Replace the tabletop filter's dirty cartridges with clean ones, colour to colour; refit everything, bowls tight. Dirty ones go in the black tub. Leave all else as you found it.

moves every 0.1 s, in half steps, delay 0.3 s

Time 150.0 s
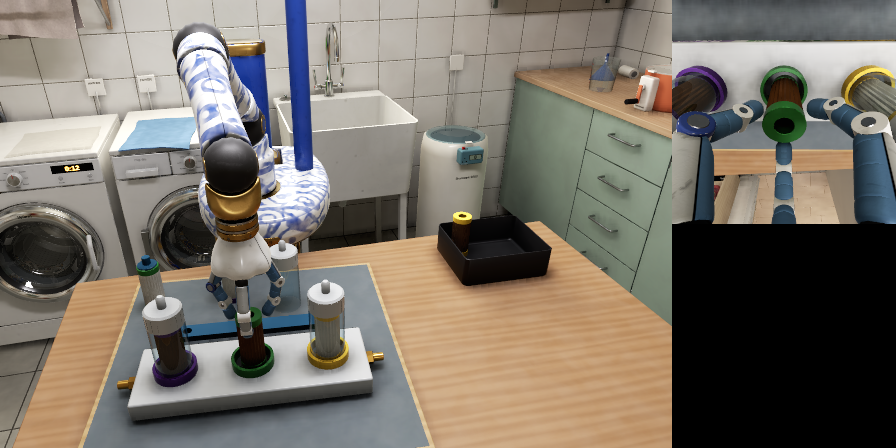C528 R462628410500600500592500462044t500471647i527516647m474515647e440539484

Rt500515493i482489491m518490491
R498496500t500516493i480488490m519489490
R498476502m518489491
R500452502
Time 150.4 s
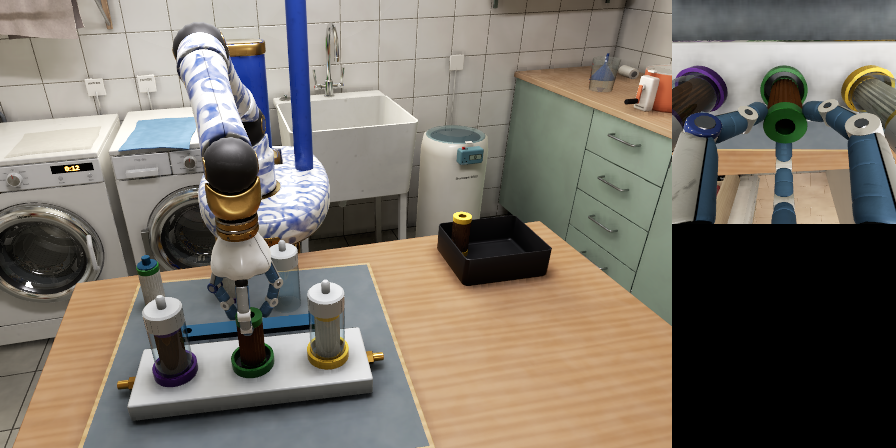C528 R462628410500600500592500462038t500474647i524514647m477513646e440539484

R506428506
R513414517500496498500
R535416543500490498500
R559430570500486500500
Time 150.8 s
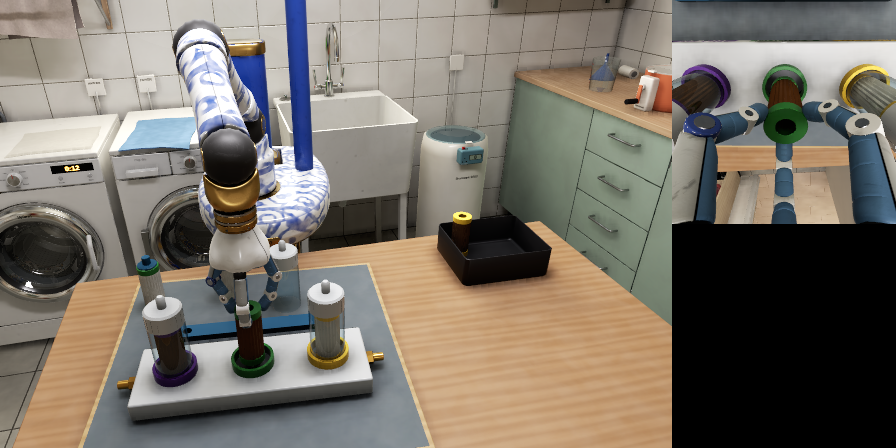C528 R462623410500600500592500462036t500475646i524514647m478513646e440537485

R578454590500482500500
R585476598500480500500
R587492603502478500500
R591498603502478500500
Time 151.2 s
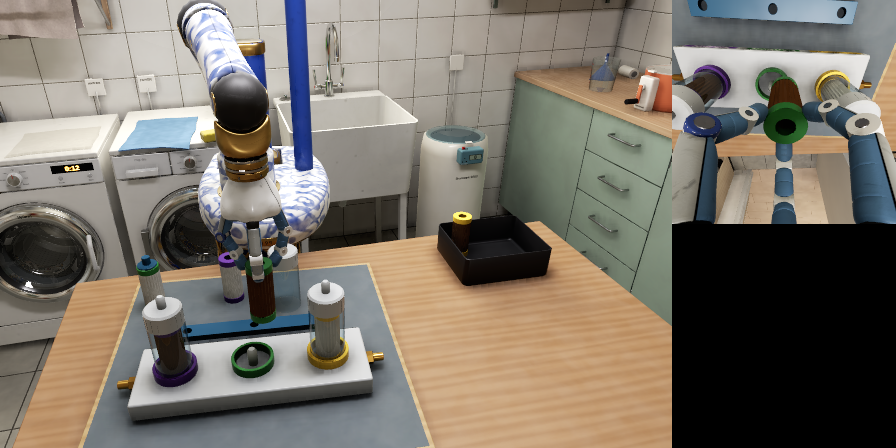C528 R469607418500600499594499467036t500475646i524514646m478513646e442528494

R597502597502478500500
R600502591502480500500
R606502584502480500500
R608502580502478500500
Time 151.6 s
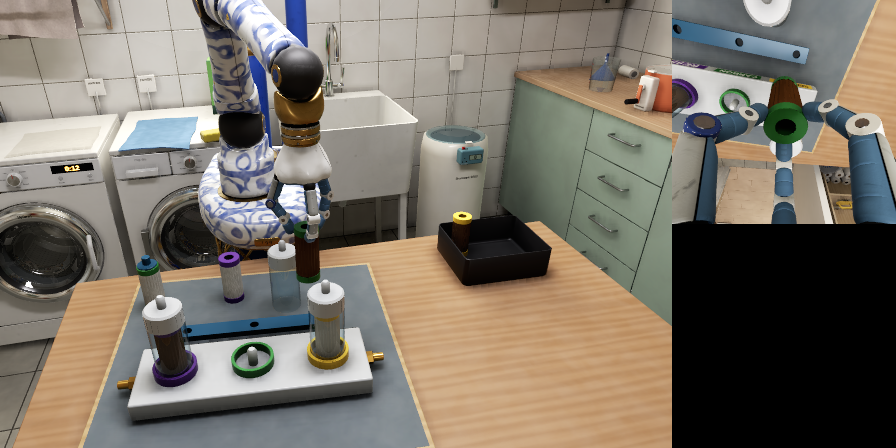C528 R487604440500600499598500482036t500475646i524514646m478513646e446519507

R611502578500478498500i481487490m518490492
R611502578500480498500
R611502578500480498500
R611502576502478498500
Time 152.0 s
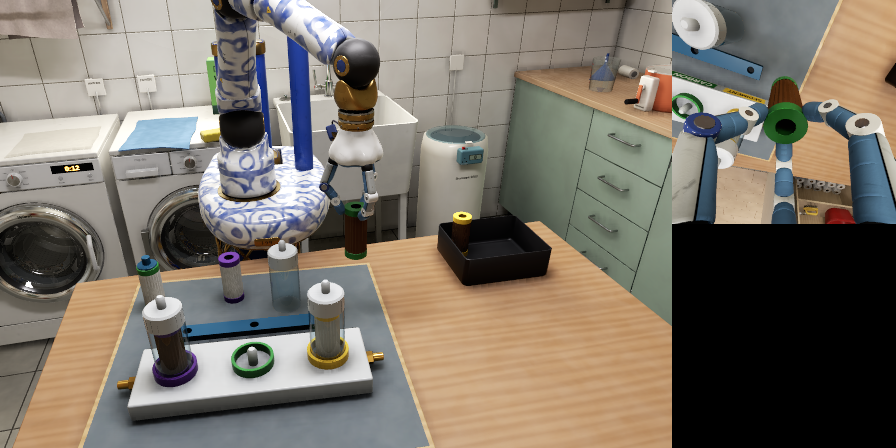C528 R509604458499600499600501497036t500475646i524514646m478513646e453517512

R611502576502478500500
R611500578500480500500
R611500578500480498500e567534491
R609502578500478498500
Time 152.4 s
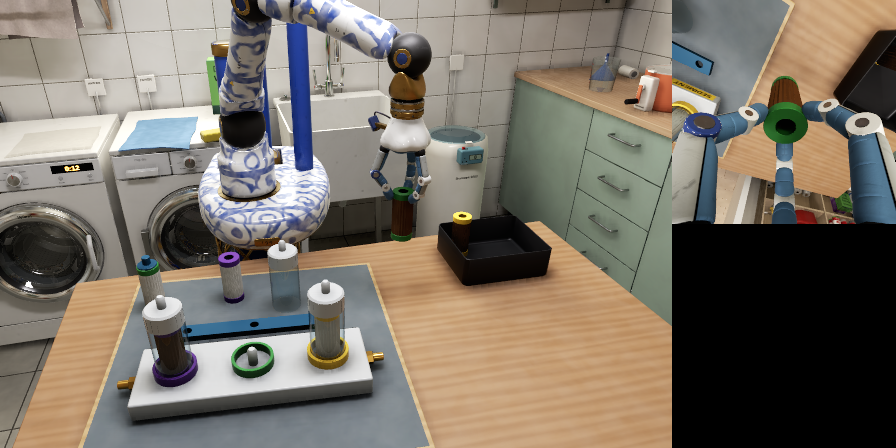C528 R532605475500600500599500513036t500475646i524513646m479513646e463519512

R609502576500478498500
R611502578500480498500
R611504578500480498500
R607508576500480498500i480488490m516489492
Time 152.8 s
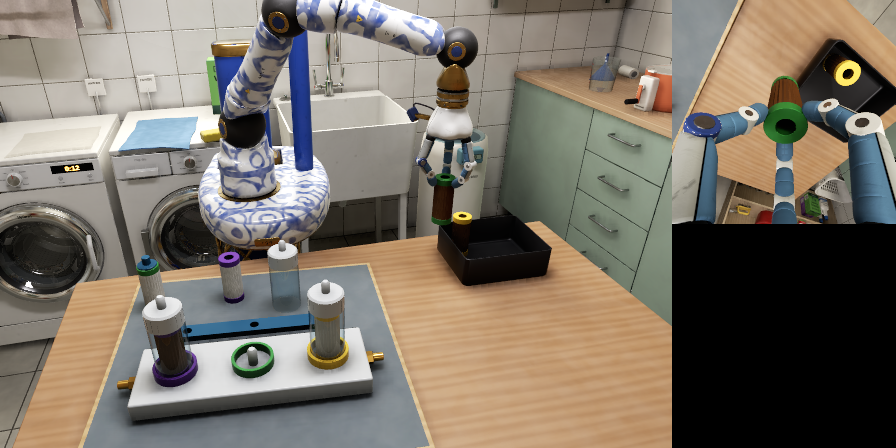C528 R556605491499600500596501528036t500475646i524513646m479513646e478527510

R595518567500482498500
R578528556500484498500
R546536531
R515538509
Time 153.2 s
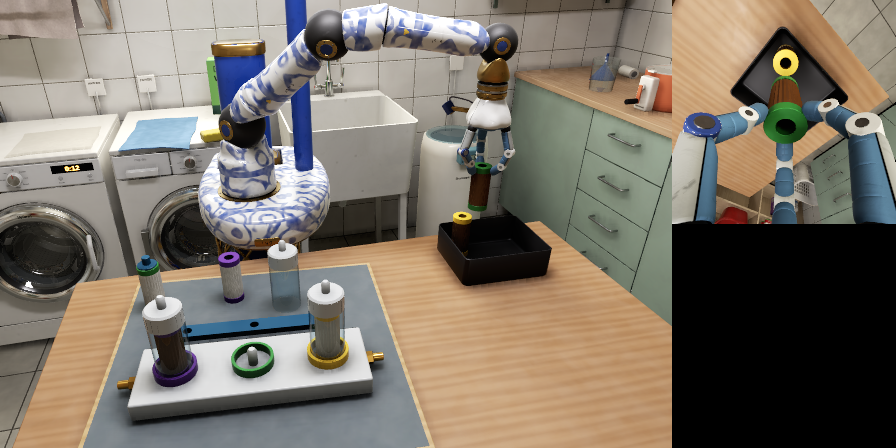C528 R579606508499600500591501542036t500475646i524513646m479513646e498539515

R500524498
hold
hold
hold
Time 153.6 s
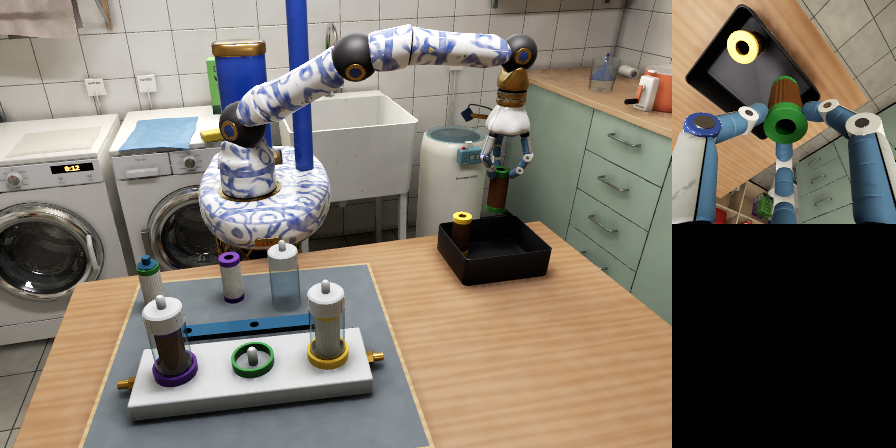C528 R590614516500600500587501549036t500475646i524514646m479513646e509549520

hold
hold
R500520498
R500544498
R500574498
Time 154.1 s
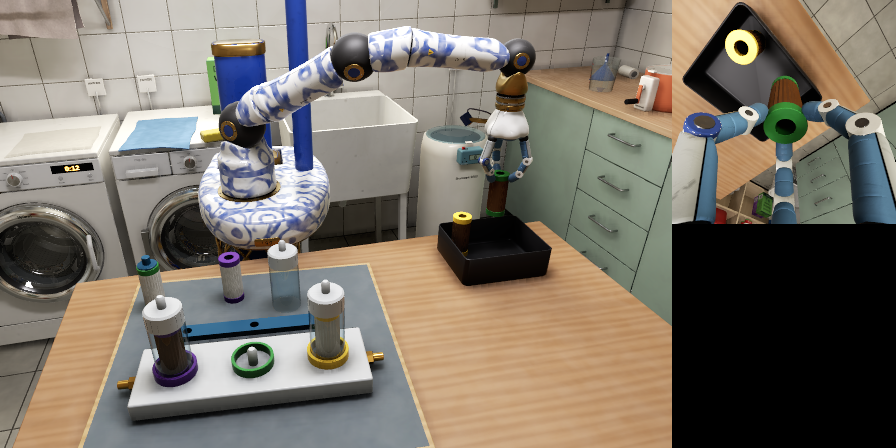C528 R590615515500600500587500549036t500475646i524514646m479512646e508549520

R502590498
R500582498
R500564500
R500540500
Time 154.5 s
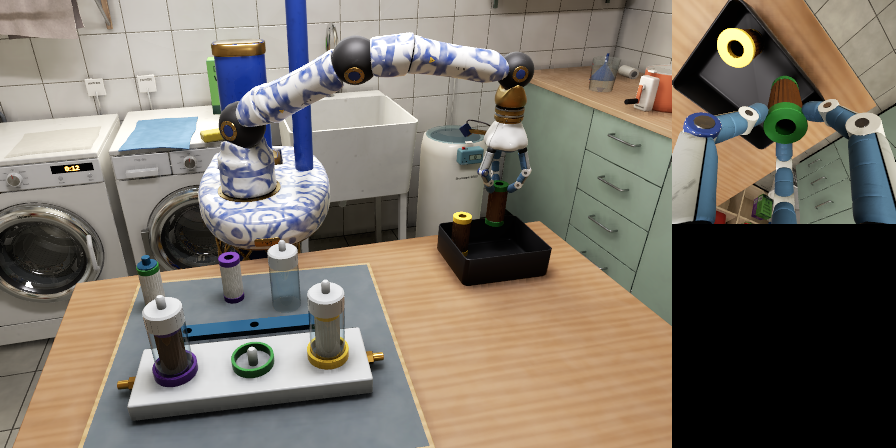C528 R590624515500600500587500549036t500475646i524514646m479512646e509551518

R500524500
hold
hold
hold
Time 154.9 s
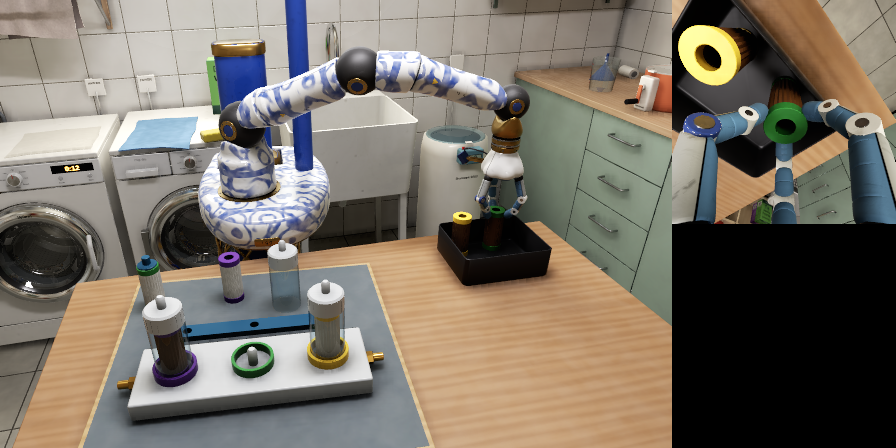C528 R590638515500600500587500549036t500475646i524514646m479512646e511556517

R500502500500496500500t500512496i485490493m513492494
R498500498500492500500t500504499i495497499m505497499
R498498498500492500500t500499500i501500500m500501500
R500500500500492500500t500499500i501500500m499501500
